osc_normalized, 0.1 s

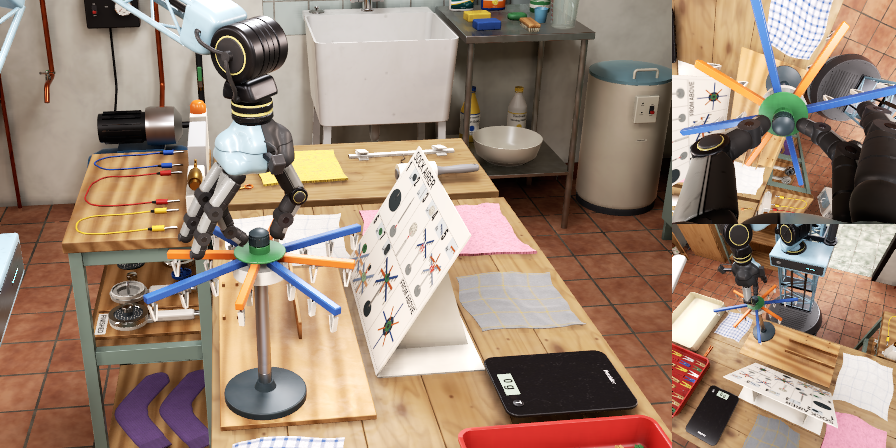R 574 -11 1115, 1 0 -100, -97 -23 0, 34, tips 0 -31 176, 30 102 173, 0 27 177, -30 105 172. Camera 499 -1281 1714, 14 90 -42, 99 -15 0

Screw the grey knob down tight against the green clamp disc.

[0.002, -0.002, 0.003, 0.001, 0.002, 0.313, 0.54, 0.000, 0.000, 0.000, 0.000, 0.028, -0.023, 0.000, 0.000, 0.000, 0.000, 0.011, -0.009]
